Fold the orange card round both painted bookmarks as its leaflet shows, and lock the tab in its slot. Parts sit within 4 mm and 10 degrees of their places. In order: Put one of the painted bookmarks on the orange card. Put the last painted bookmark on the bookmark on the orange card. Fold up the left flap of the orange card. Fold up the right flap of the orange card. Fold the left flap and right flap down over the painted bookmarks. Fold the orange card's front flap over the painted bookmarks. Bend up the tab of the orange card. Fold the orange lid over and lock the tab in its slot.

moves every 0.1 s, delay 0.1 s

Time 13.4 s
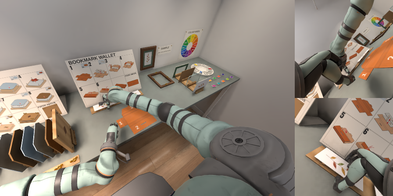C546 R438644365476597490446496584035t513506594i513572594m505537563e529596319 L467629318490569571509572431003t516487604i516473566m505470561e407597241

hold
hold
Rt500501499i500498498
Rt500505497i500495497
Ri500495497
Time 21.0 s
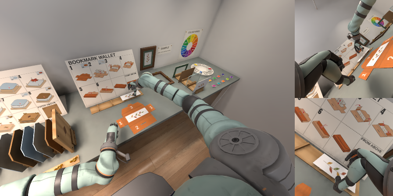C546 R478637390476597490446496584035t513507593i513572595m505537562e556591326 L467629318490569571509572431003t516487604i516473566m505470561e407597241

R499515499
R500512498
R500507499
R500503499
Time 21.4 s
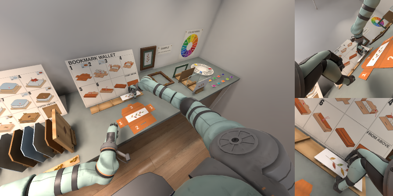C546 R478643390476597490446496584035t513507593i513572595m505537562e554593325 L467629318490569571509572431003t516487604i516473566m505470561e407597241

hold
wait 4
R499497498
hold
hold
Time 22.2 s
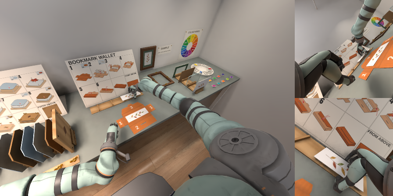C546 R478644390476597490446496584035t513507593i513572595m505537562e554593325 L467629318490569571509572431003t516487604i516473566m505470561e407597241

hold
Rt501506497i500495497
hold
Rt500505498
Rt500504499i500497499
